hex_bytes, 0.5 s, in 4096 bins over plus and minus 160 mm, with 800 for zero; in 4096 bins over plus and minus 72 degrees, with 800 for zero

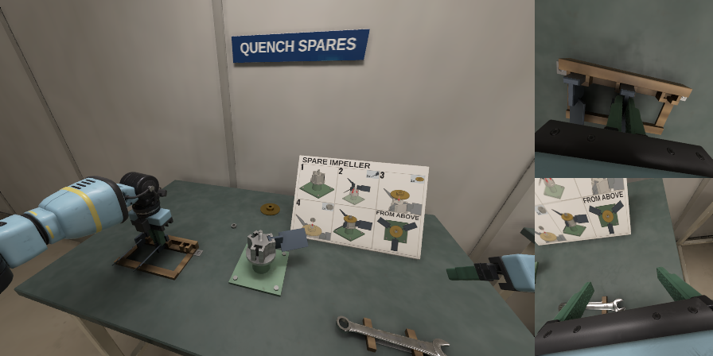R 421 334 240, 7 82 57, 99 0 -12, 110. L -353 470 468, 0 100 1, 97 0 -25, 8. Base. Head 7 27. Camera 518, 0 45 89, 100 0 0

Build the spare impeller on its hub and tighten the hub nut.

80080080080080080000080181768D7FE80181AFFF800800800800800
